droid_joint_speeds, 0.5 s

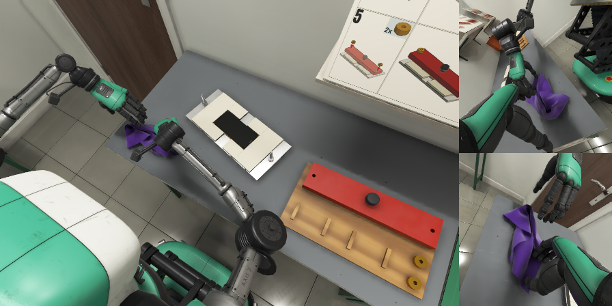R joints 75 1 -71 89 47 -68 15, 470 211 16, 4 0 -100, 45 89 2, 44, tips 15 18 124, 21 76 126, 4 76 125, -13 77 122, -27 79 109. L joints 39 81 -19 98 118 -84 -74, 456 368 81, 4 -1 -100, -8 100 -1, 96, tips 15 12 123, 21 -104 125, 4 -106 126, -13 -107 121, -28 -104 102. Torso joints 151. Base. Camera 250 -245 783, 33 31 -89, 52 -85 -10

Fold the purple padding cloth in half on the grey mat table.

[0.00, -0.01, -0.01, -0.02, 0.00, -0.01, -0.01, 0.54, 0.000, 0.000, 0.000, 0.000, 0.000, 0.000, 0.000, 0.000, 0.000, 0.000, 0.000, 0.000, 0.000, 0.000, 0.000, 0.00, -0.01, 0.00, -0.01, 0.00, 0.00, 0.00, 0.00, 0.000, 0.000, 0.000, 0.000, 0.000, 0.000, 0.000, 0.000, 0.000, 0.000, 0.000, 0.000, 0.000, 0.000, 0.000, 0.000, 0.000, 0.000, 0.000]
